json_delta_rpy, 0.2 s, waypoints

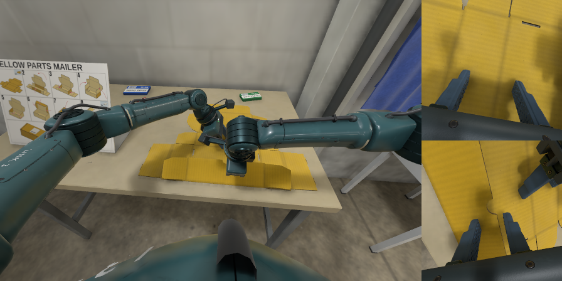R 443 -27 48, 41 0 -91, 91 0 41, 33. L 562 -8 18, 1 -54 -84, -100 0 -1, 62. Base. Head 6 44. Camera 108 9 460, 72 7 -69, 10 -99 0

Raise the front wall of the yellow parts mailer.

{"right": {"position": {"x": -48.7, "y": -15.1, "z": 40.0}, "rotation": {"roll": -0.1, "pitch": -0.6, "yaw": 0.0}, "grip": 0.13}, "left": {"position": {"x": -4.0, "y": -2.1, "z": -12.1}, "rotation": {"roll": 0.6, "pitch": 0.2, "yaw": -0.2}}, "base": {"forward": -0.1, "left": 0.7, "turn_left": 0.0}}
